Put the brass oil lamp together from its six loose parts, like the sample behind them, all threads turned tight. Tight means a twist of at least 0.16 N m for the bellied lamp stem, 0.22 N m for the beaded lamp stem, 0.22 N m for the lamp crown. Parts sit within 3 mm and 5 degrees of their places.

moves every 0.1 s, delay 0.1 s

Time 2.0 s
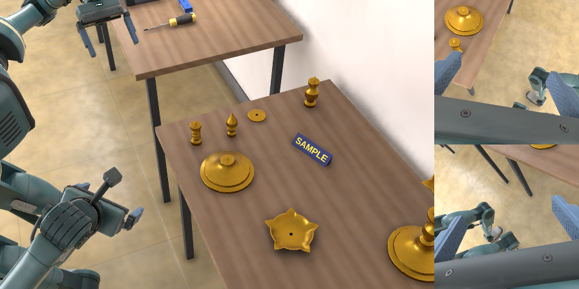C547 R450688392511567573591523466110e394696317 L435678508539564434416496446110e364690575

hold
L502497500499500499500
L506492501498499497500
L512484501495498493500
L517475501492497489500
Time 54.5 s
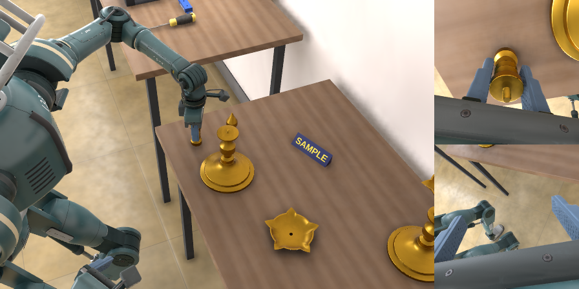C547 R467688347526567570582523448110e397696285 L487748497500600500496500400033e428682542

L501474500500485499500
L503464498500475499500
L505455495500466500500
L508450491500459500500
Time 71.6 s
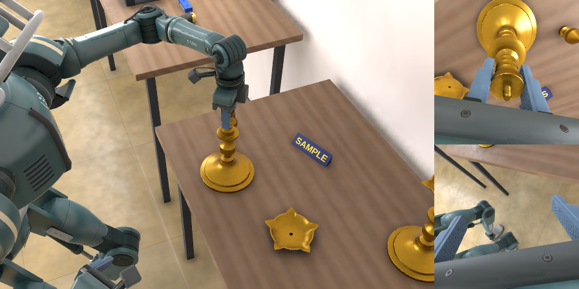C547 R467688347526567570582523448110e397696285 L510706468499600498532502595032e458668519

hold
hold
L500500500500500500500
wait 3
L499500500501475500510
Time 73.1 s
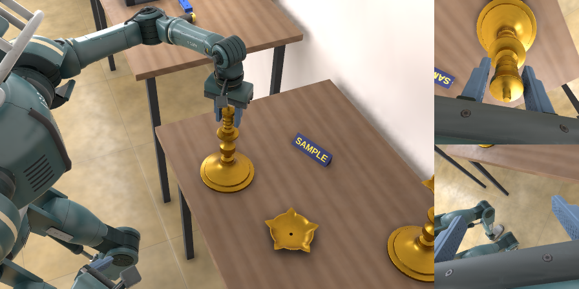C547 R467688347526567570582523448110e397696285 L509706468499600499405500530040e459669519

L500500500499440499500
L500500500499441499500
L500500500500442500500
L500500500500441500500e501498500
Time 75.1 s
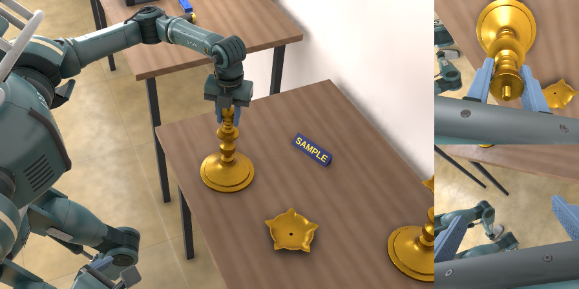C547 R467688347526567570582523448110e397696285 L509706468499600499594500465033e459669519

L500500500500559501500
L500500500501559501500
L500500500501559500500
L501500500501559500500
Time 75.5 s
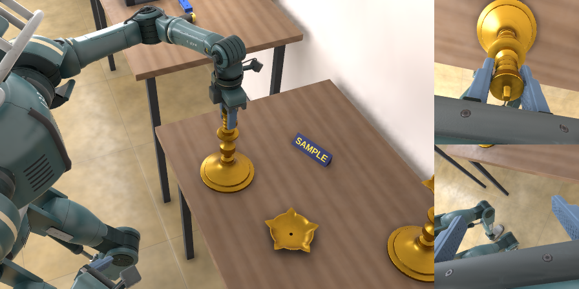C547 R467688347526567570582523448110e397696285 L509706468500600499530499405033e458669519

L501500500501559500500
L501500500501559500500
L501500500501560500500
L501500499501559500500
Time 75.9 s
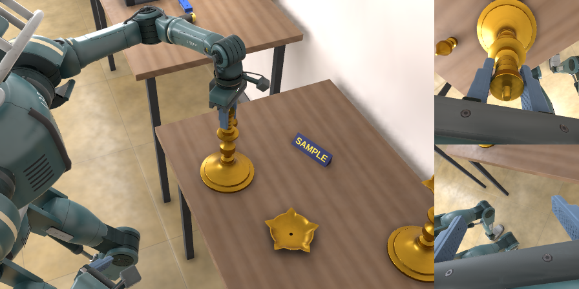C547 R467688347526567570582523448110e397696285 L509706468500600498444498417033e458669520

L500500499501559500500
L500500499501559500500
L500500499501559500500
L500500499501560500500
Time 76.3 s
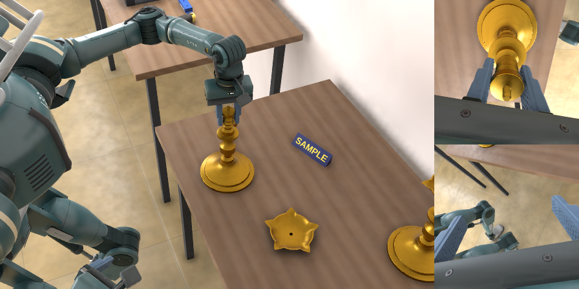C547 R467688347526567570582523448110e397696285 L509707468500600499400499491033e458669520

L500500499501559501500
L500500499501559501500
L500500499501559501500
L499500499501560501500
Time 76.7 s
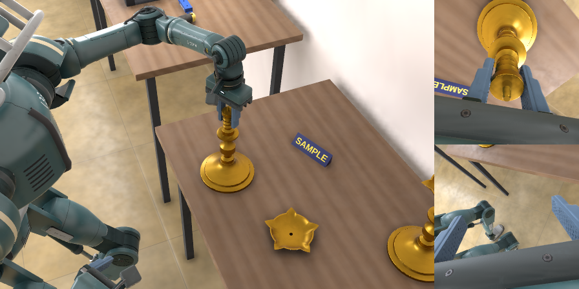C547 R467688347526567570582523448110e397696285 L510707468500600499431501572033e458669519

L499500499501560501500
L499500499501560501500
L499500499501555501500
L499500500501534500500
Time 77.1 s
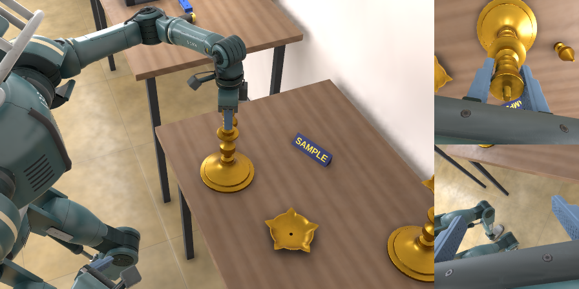C547 R467688347526567570582523448110e397696285 L510707468500600498513502599033e458669520

L499500500501512500500
hold
hold
L500500500501475500510e500497501
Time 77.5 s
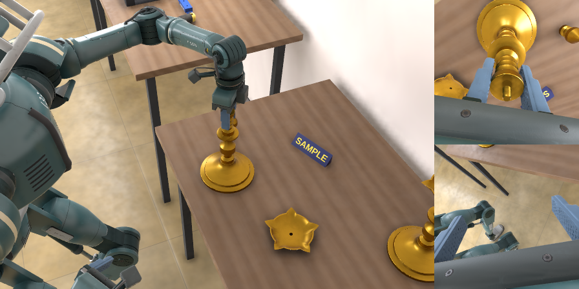C547 R467688347526567570582523448110e397696285 L510707468499600498533502594033e458669519

L500500500501450500508
L500500500501441499500
L500500500500441499500
L500500500500441500500
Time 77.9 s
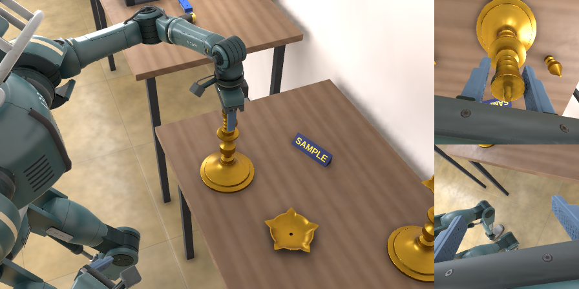C547 R467688347526567570582523448110e397696285 L510707468500600499464501593041e459669519

L500500500500440500500
L500500500500441499500e500498501
L500500500500442499500
L500500500500442499500
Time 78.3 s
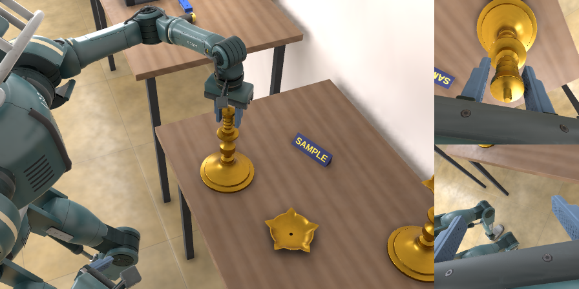C547 R467688347526567570582523448110e397696285 L510707468500600499405500530041e459669519

L500500500500441499500
L500500500499441499500
L500500500499441500500
L500500500500441500500e500498501
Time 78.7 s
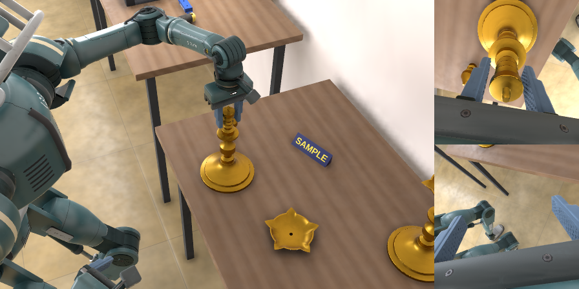C547 R467688347526567570582523448110e397696285 L510707468500600499417499444041e459669519

L500500500500441499500
L500500500500442499500
L500500500500441500500
L500500500500441500500
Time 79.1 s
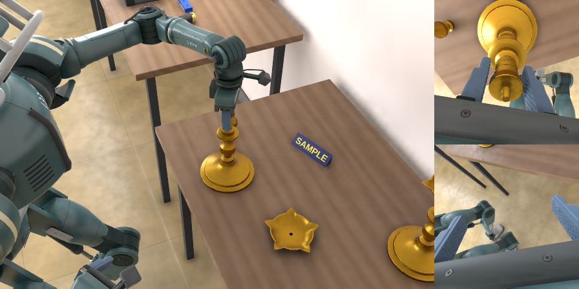C547 R467688347526567570582523448110e397696285 L510707468500600499492499400041e459669519

L500500500500441499500e499499502
L500500500500441499500
L500500500500441499500
L500500500500441500500
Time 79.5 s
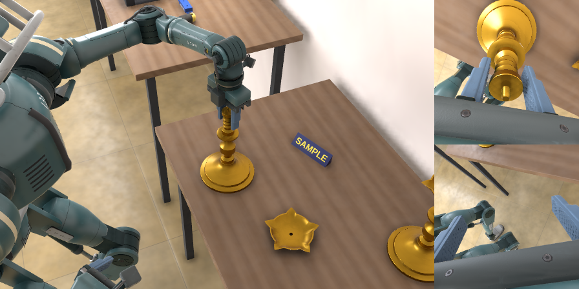C547 R467688347526567570582523448110e397696285 L510707468500600499573500432041e459669519

L500500500499441500500
L500500500499441499500e500498501
L500500500500449499460
L500500500500490500500
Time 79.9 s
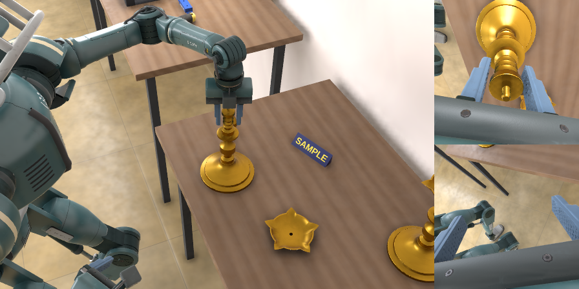C547 R467688347526567570582523448110e397696285 L510707468500600499599500513041e458669519

L500500500500535501500
L500500500500555501500
L500500500501558501500
L500500500501559501500
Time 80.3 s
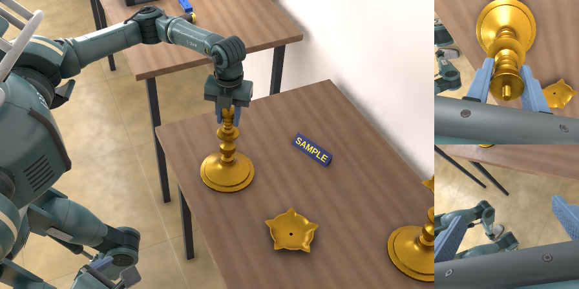C547 R467688347526567570582523448110e397696285 L509707468500600499594500465033e458669519

L500500500500559501500
L500500500500558501500
L501500500501559501500
L501500500501559501500
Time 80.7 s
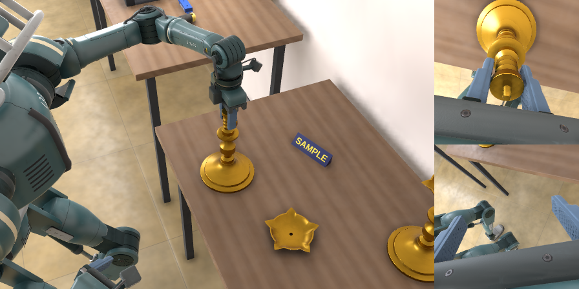C547 R467688347526567570582523448110e397696285 L509707468500600498532499405033e458669520

L501500500501559501500
L501500500501558500500
L501500500501559500500
L501500499501559500500
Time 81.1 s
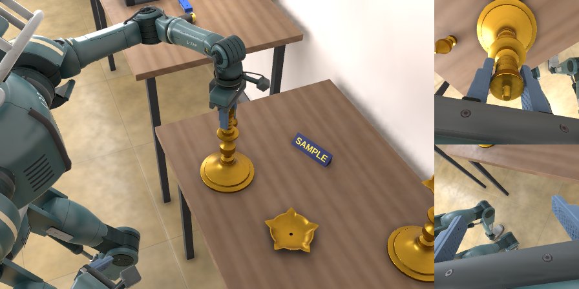C547 R467688347526567570582523448110e397696285 L509707468499600498446498416033e458669520

L501500499501558500500
L501500499501558500500
L501501499501559500500
L501501499501559500500
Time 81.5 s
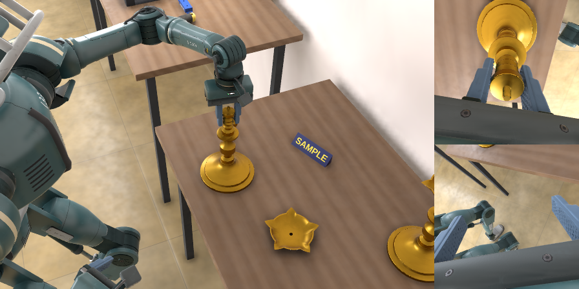C547 R467688347526567570582523448110e397696285 L509707468499600499401499489033e458669519

L500501499501559500500
L500502499500559500500
L500502499500559501500
L500502499501559501500
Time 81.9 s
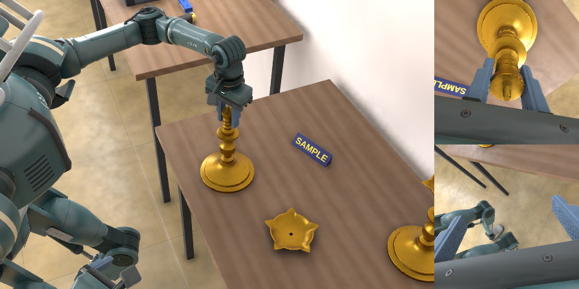C547 R467688347526567570582523448110e397696285 L510707468500600499429501570033e458669520

L499502499501554501500
L499502499501534501500
L499502499501512501500
hold
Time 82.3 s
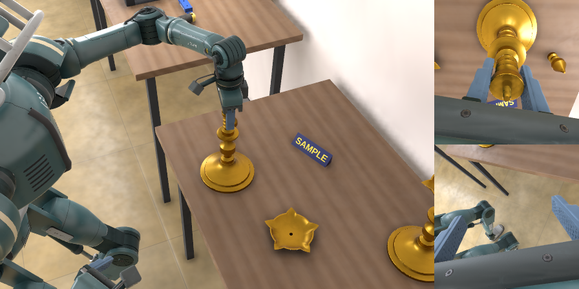C547 R467688347526567570582523448110e397696285 L510707468500600499483501598033e458669519

hold
L500500500500500500500
hold
hold
hold
L500500500500500500512
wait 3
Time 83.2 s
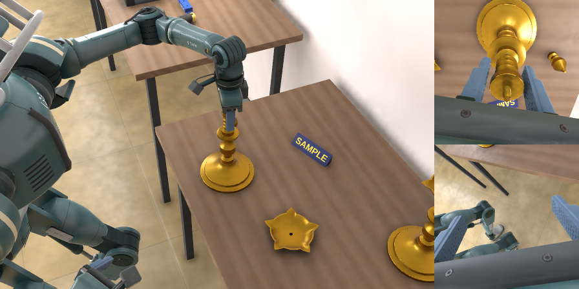C547 R467688347526567570582523448110e397696285 L510707468500600499483501599045e458669519

hold
L500497500500497500500
L500492499501492500500
L500483499501483500500e501485498
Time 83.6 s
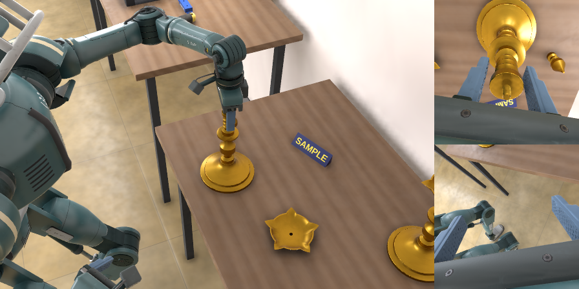C547 R467688347526567570582523448110e397696285 L510706468500600499480501598045e458669519

L500474499500474500505e500475498
L501470494499467497500e501476496
L502472485500463493513e504483492
L503485472499462489500e507489488
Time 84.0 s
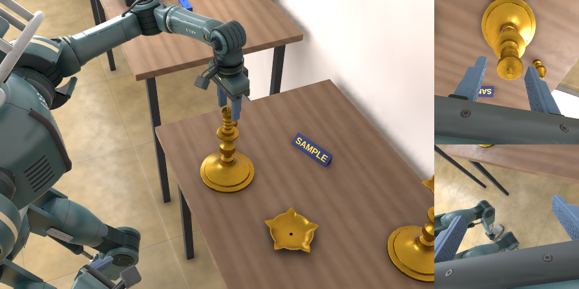C547 R467688347526567570582523448110e397696285 L510695466503600499441502581054e459661518

L503502462498462487510
L504513459497462485500
L504517459495463484509
L503518459492464484500
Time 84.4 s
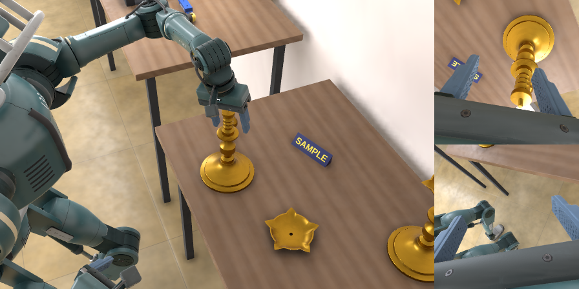C547 R467688347526567570582523448110e397696285 L512696450521598504408518536073e463658511

L504519460490464484509
L505520461489465484500
L505521462487466483510
L506523464485466483500
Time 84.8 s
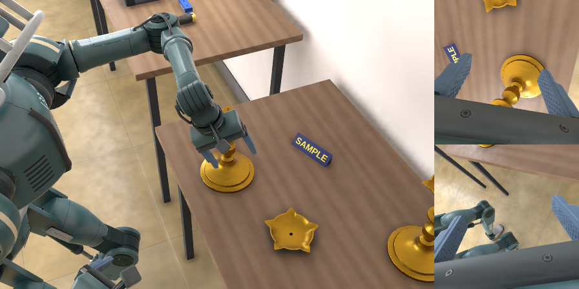C547 R467688347526567570582523448110e397696285 L514705432541591509411542481090e469662500

L508525466483467483509
L511528469481469482500
L513531473480470481500
L515533478479471481500
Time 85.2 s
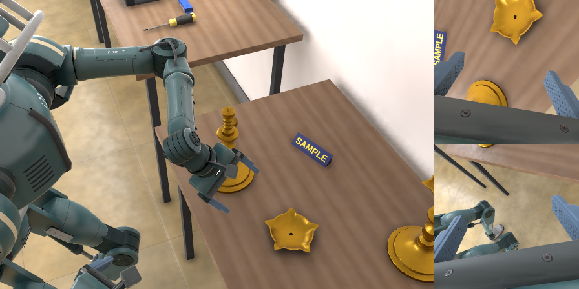C547 R467688347526567570582523448110e397696285 L518717418559580512446550432104e473671486

L517534482477472482500
L519535487476474482500e498520480
L520537492475476481503e499508481
L519532497477480483500e499505484
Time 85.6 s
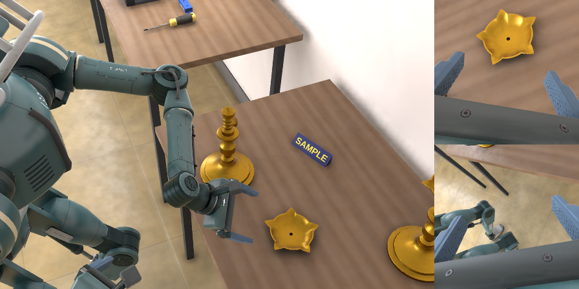C547 R467688347526567570582523448110e397696285 L526733411574565516494531405104e473684475

L516528500480484486500e499504485
L513520501484488489500e499502488
L508512501489492493500e500500490
L504507501495496497500e500499495
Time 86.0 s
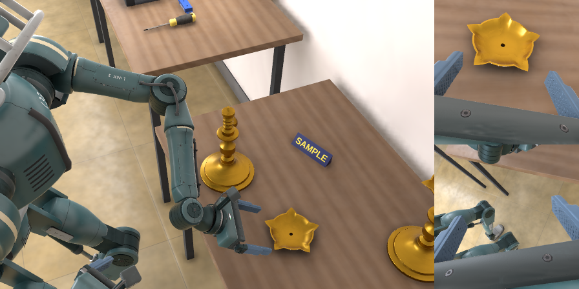C547 R467688347526567570582523448110e397696285 L533743411582554518520503402107e472686468

L501502500498499499500
L500500501
L500500501
hold
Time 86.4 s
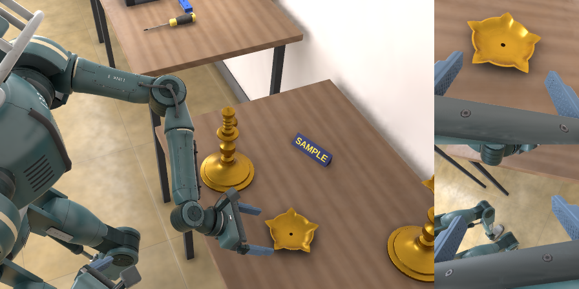C547 R467688347526567570582523448110e397696285 L533744411583553518522500402107e472685467

hold
L503502502501499500500
L507505504501498500500e500497495
L511510505500498500500e500495492
L514512505e500496491
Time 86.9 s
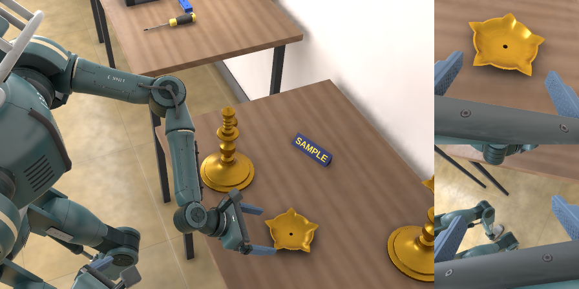C547 R467688347526567570582523448110e397696285 L536746412583553520524500403107e472685466

L513515504500499500500e498502493
L512515503500499501496
L509513502
L507509502
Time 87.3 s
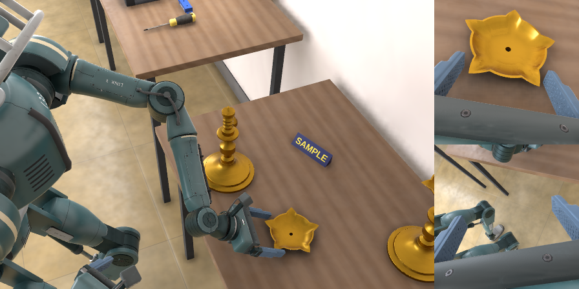C547 R467688347526567570582523448110e397696285 L541752414582553522525500403103e472686462

L504506501
L502503500
hold
hold
